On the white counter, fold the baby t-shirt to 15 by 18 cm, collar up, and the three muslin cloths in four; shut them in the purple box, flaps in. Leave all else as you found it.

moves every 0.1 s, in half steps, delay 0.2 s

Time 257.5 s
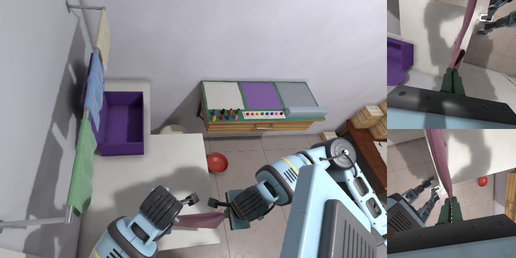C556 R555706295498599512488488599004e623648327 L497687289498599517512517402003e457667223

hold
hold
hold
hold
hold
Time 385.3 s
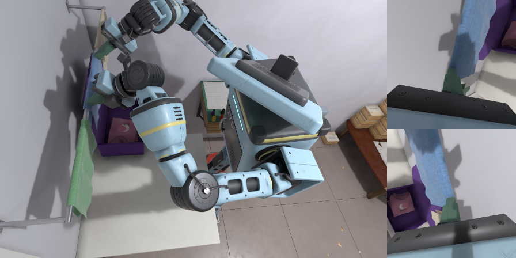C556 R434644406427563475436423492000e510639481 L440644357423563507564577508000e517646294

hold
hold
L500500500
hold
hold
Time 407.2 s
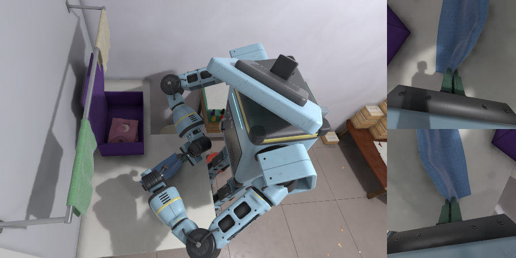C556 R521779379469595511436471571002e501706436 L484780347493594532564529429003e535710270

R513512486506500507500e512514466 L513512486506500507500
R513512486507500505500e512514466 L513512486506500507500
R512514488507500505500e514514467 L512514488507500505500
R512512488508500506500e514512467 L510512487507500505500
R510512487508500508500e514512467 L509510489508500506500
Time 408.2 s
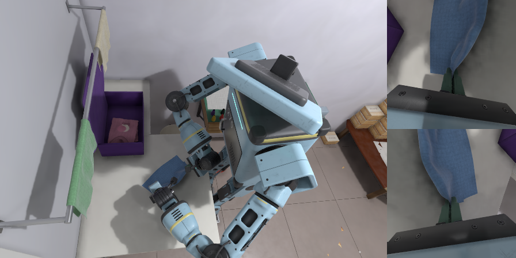C556 R527786372459588523440455566002e508713419 L491786340482588544560545434003e548713260

R500500500
hold
hold
hold
R499504502500500500510 L500500500500500500509
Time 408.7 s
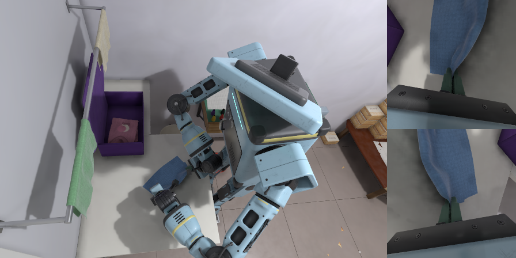C556 R527786372458587524441453566002e509713418 L491787340481587545559547434003e549713260

hold
R500502500
hold
hold
hold
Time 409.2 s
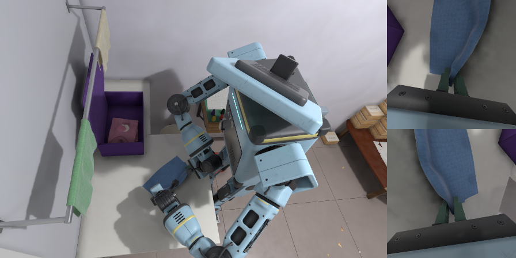C556 R527787372458587524441453566012e509713418 L491787340481587545559547434012e549713260

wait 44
R500500500500500500512 L500500500500500500512
hold
hold
hold
R501500498 L503500499
L503500497
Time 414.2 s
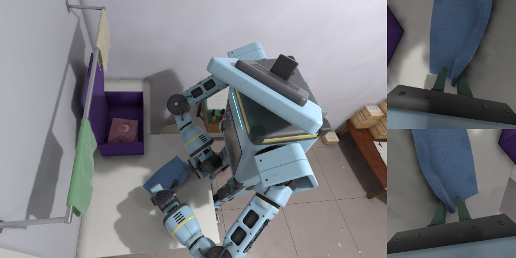C556 R527787372458587524441453566024e509713418 L491787340481587545559547434024e549713260

R503500497 L503500497
R505500493 L504500495
R508500492 L506500492
R508500491 L509500489
R512500488498500499500 L512500488499500497500
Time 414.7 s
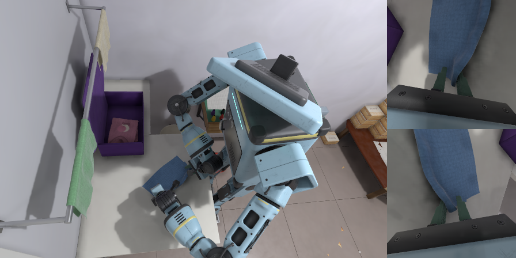C556 R528787371458587524441453566024e509714417 L492787338481587545559547434024e550712259

R513498484497500497500 L513500486497502497500
R514498482497500497500 L513498484
R516500483497500497500 L516498483497500497500
R515500485495500496500 L516500483495498496500
R512498488495500496500 L509498489493500495500
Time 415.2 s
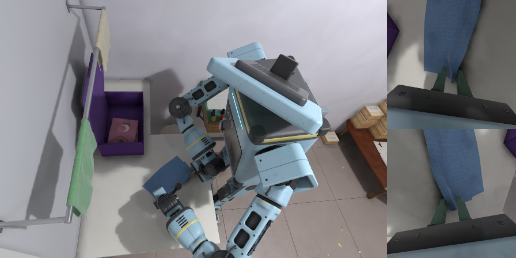C556 R532787367459589522440456567024e511715414 L496787334483588544560544433024e552711256

R505496493495500496503 L505496493493500495503
R501490498493500495500 L501490498493500495500
R497484501491500492500 L500484500492500492500
R497476501489500491500 L497474503491500492500
R497468503489500491504 L496468505490500489505
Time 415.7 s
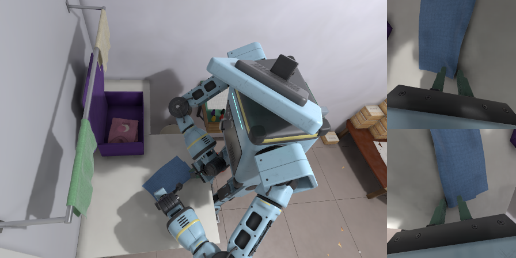C556 R533784365464592517438463569027e510714416 L497785333487592538562537431027e551709256

R496464505490500489500 L495464507488500488500
R495464507488500488503 L495462507488500488500
R495466507489500491500 L494466508489500491500
R494470508491500492500 L493470506491500492504
R493474510492500492500 L492474508492500492500
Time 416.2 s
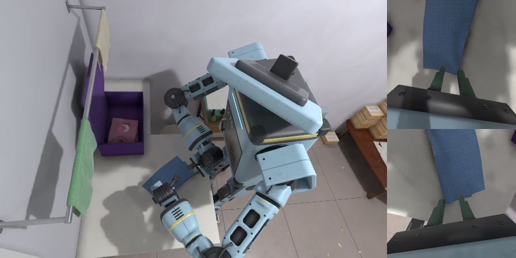C556 R532775366473596507435477572034e504710425 L496775334496596528565524428032e544705259

R490478513492502492500 L487478510492500492500
R488482517494502493500 L483480514492500492500
R488482523493500495503 L478482516493500495500
R486482527493500495500 L472482519493500495500
R483484530493500495500 L470484520493500495503
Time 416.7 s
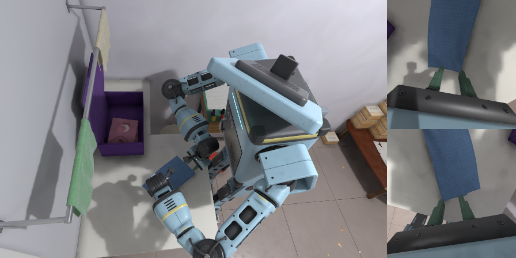C556 R530769370479598500434486574037e501706435 L492769337503598521566514426036e536703264

R480486535495500496500 L469484521495500496500
R481486540495500496503 L466486522495500496500
R481488540497500497500 L463488525
R482490536497500497500 L466490524497500497500
R489494521 L479496513
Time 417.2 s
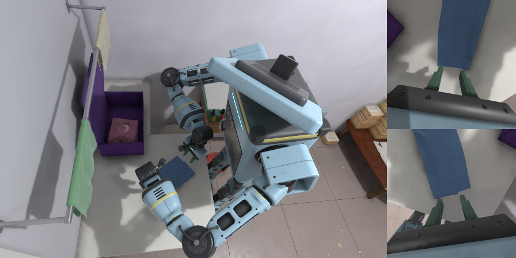C556 R525765380483598496434492574040e499702450 L483766343507598517566508426039e527701274

hold
L501500498
hold
hold
hold
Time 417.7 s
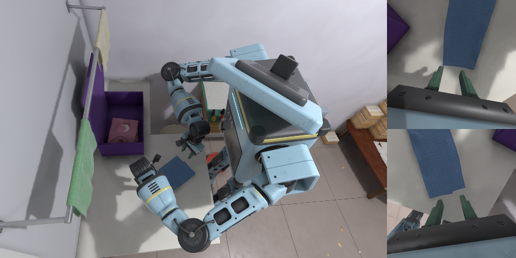C556 R523765382484599495434493574040e499701454 L481765344508598516566507426039e525701277

R500502500
R500502500
hold
hold
R488520508501500494500
R476538516502500486500
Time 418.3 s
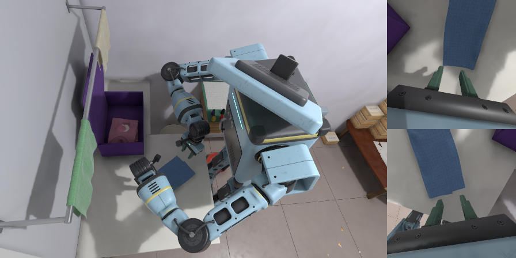C556 R523765383484599495434493575040e499701455 L481765345508598516566507426039e525701277

R472546519503500484500e507502529
R476542516502500486500
R479538513501500487500
R482538512502500490500
R484536511501500492500
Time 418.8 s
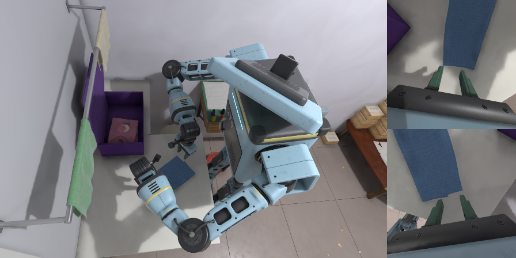C556 R518775386496600497433500574040e501703461 L481765345508598516566507426039e526701277

R485534509501500494500
R489530506500500496500
R494528504
R497526503
R497524501
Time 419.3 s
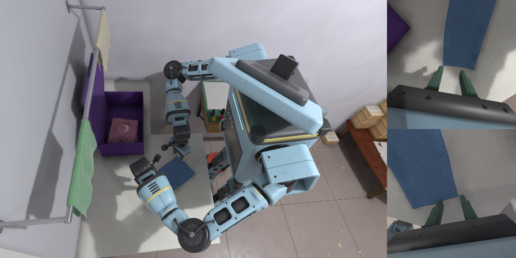C556 R514784388502600497433504574040e503706463 L481765345508598516566507426039e526701277

R498520499
R498518499
R500514500
R500510500
R500506500
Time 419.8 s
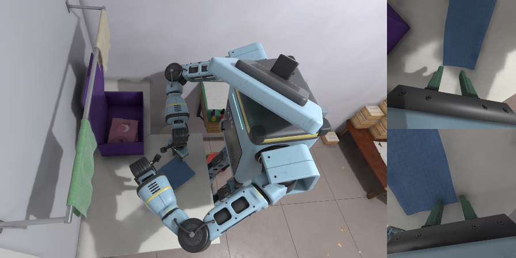C556 R513789388502600497433503574040e504709462 L481765345508598516566507426039e526701277

R500506500
R500506500501500498500
hold
hold
hold
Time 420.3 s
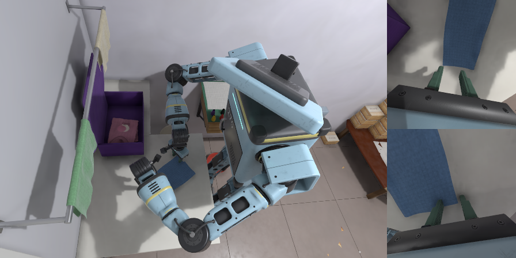C556 R513790389502600498433503574040e504709462 L481765345508598516566507426039e526701277

R501506498498500499497
R502506496498500499494
hold
R505504493499500497496
R508504492
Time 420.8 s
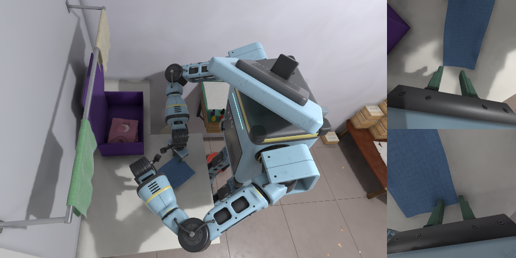C556 R513790389502600498434503575035e504709462 L481765345508598516566507426039e525701277

R508504492498500499497
hold
R506504496498500499497
hold
R503504497501500498497
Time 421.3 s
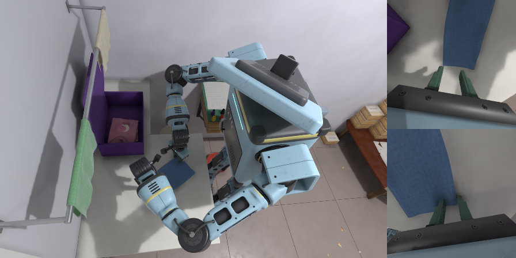C556 R514790387502600498434503575026e504710461 L481765345508598516566507426039e526701277

R506504496
R506504496500500500497
hold
R503504499500500500497
R503504499
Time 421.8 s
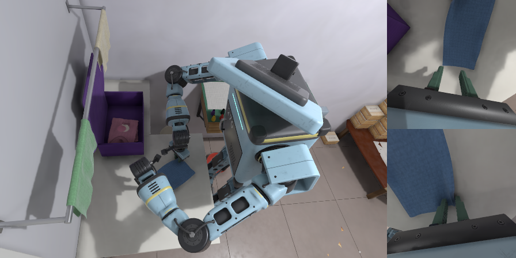C556 R515790387502600498434503575020e504710460 L481765345508598516566507426039e526701277

R503504497500500500497
R505506498
R505506498501500498495
R505506498
R505506498500500500495
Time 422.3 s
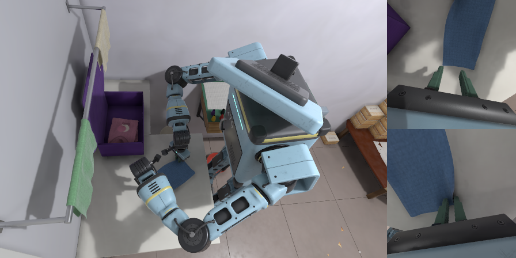C556 R515790386502600497434504575008e504710460 L481765345508598516566507426039e526701277

R505506498
R505506498
hold
hold
hold
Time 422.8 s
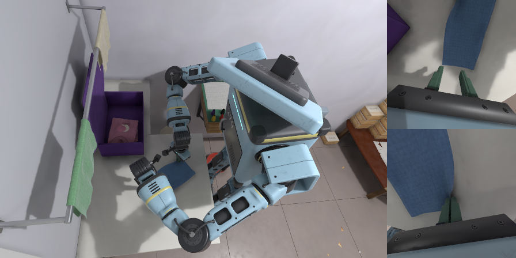C556 R516790385502600497434504575002e504711459 L481765345508598516566507426039e526701277

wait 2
R506496496499500497500
R508486491e493492495
R506478485497500497500e492488494
R507476483495500496500
R508478482493500495500
R511480481493500495500
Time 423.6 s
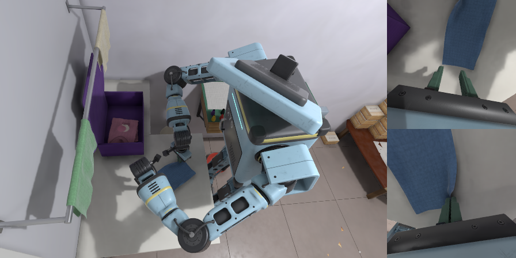C556 R518786383505600495434507574002e503709458 L481765345508598516566507426039e525701277

R510480476494500493500
R512480472492500492500
R511480470491500492500
R513480469491500492500
R512484468491500492500
